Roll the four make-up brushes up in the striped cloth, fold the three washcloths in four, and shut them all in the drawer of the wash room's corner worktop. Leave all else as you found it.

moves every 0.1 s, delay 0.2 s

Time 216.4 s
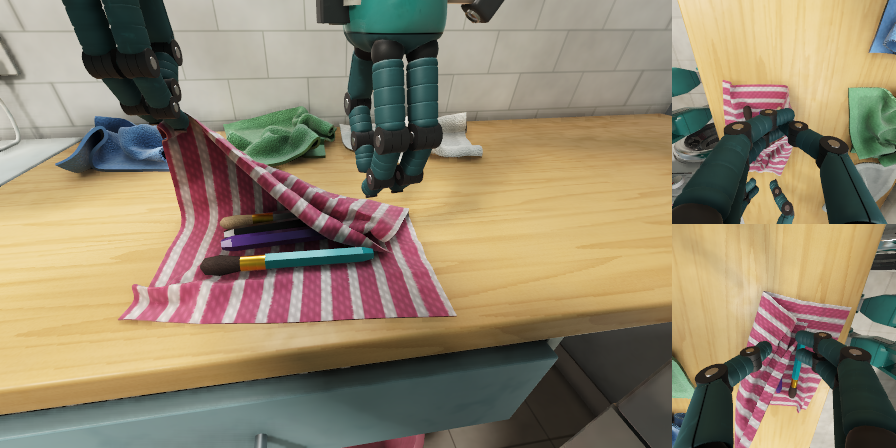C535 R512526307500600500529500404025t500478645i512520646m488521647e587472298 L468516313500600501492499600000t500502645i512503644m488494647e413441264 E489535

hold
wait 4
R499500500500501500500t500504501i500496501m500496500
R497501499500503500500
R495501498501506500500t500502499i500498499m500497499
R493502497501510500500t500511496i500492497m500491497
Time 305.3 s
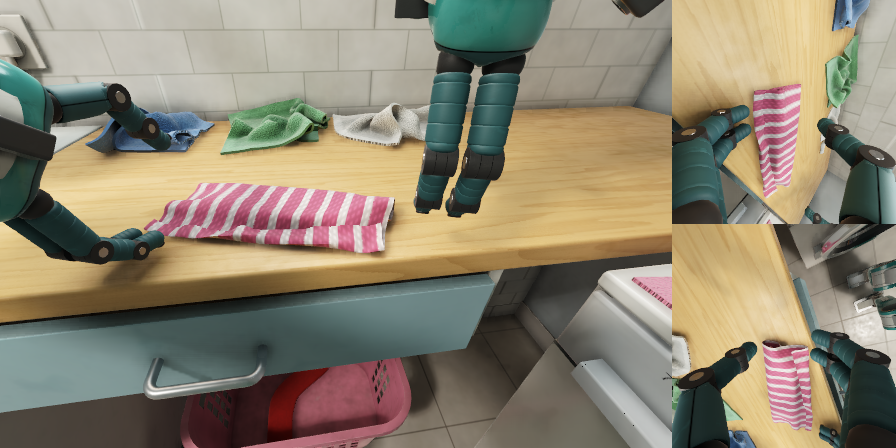C535 R519524304505597523481523405060t500461645i512538646m488537646e589450295 L454531308517566573511425565075t500547646i512454646m488455647e380461245 E489535

R496499508497500501500 L490495498493500502500
R496500507496500501500 L491494500492500502500e502478496
R496501507496499501500 L492494502491500502500e505476499
R496501508496499501500 L494493505488500503500
R496503507496500501500 L497494509486500504500
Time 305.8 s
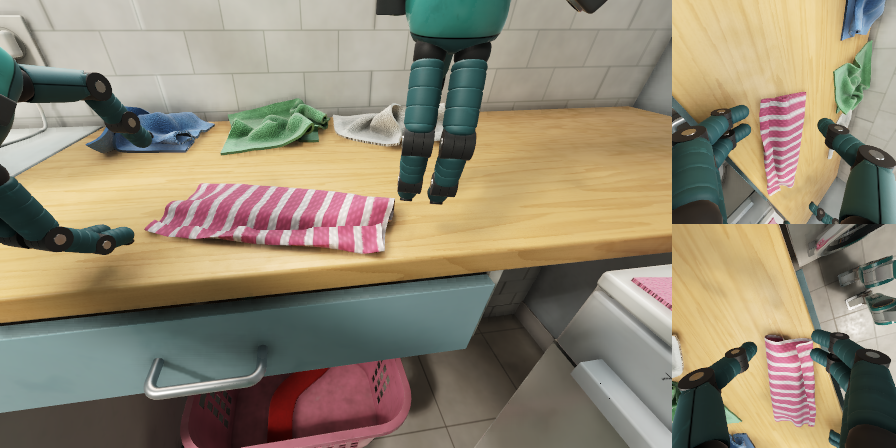C535 R516524308504599516481516403060t500461645i512538646m488537646e588451295 L450529307515575564513434574075t500547645i512454647m488454647e380452243 E489535

R495501507497500501500 L500490513486500504500
R496502507497500501500 L501491514485500503500
R496502507497500501500 L502492515484500503500
R495502506497500501500 L503494515484500504500
R495503506496500501500 L506496516484500504500
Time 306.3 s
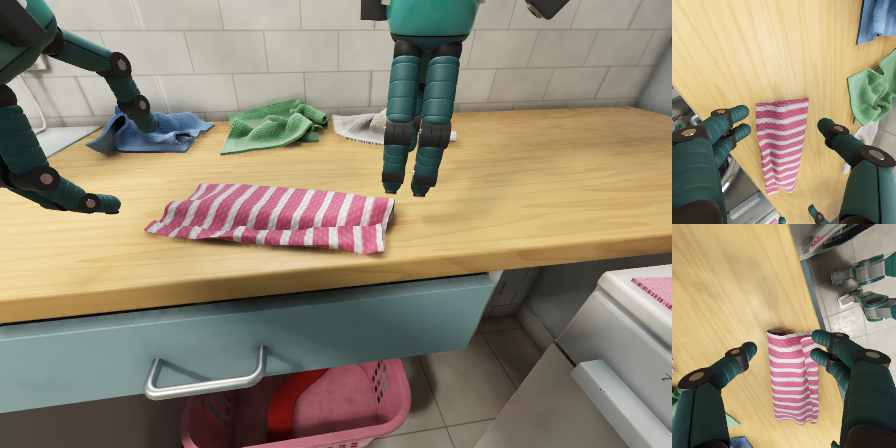C535 R514525312502600509481509402060t500461645i512538646m488537646e586453296 L448525313510590542517457589075t500547645i512454647m488454647e388440247 E489535

R496503506496500501500 L508500516485500504500
R496503506497500501500 L510503516485501504500
R496502506497500501500 L510504515485501504500
R497502505 L509505513487500503500
R498501503499500500500 L508504511490500502500
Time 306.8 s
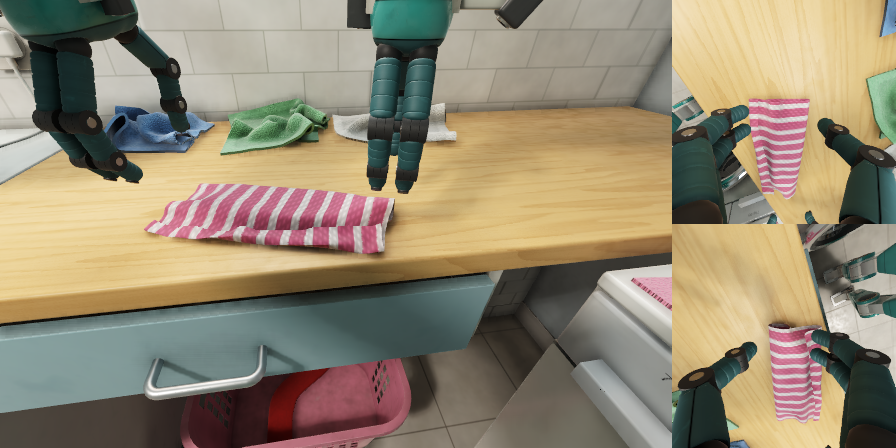C535 R511527315500600502481502402060t500461645i512538646m488537646e584456297 L452525321503599514520486597075t500547645i512454647m488454647e401440260 E489535

R499501502499500500500 L505502507494500501500
R499500501 L503501504497500501500
hold
hold
hold
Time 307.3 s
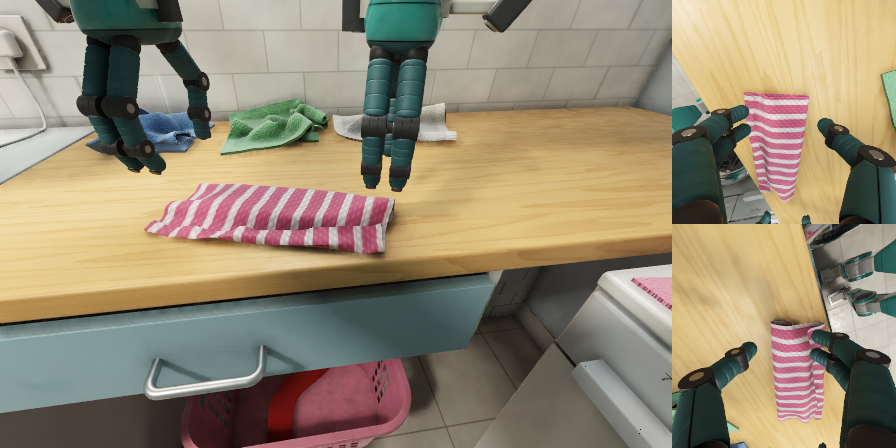C535 R510527316500600500481500402060t500461645i512538646m488537646e582457298 L455526325500600500520500598075t500547645i512454647m488454647e412445268 E489535

R500501500t500505500i500495500m500495500 L500501500t500497500i500502500m500501500
R500503501 L500503500t500491500i500507500m500506500
R501506502499500500500t500505500i500495500m500495500e499500500 L500506501500501500500t500497500i500503500m500503500
R501509503498500500500t500505500i500495500m500495500 L501510501t500502500i500499500m500501500
R501512504498500501500t500505500i500495500m500495500 L501513502t500504500i500498500m500498500
R501515505498500501500i500497500m500498500 L501515502499500500500
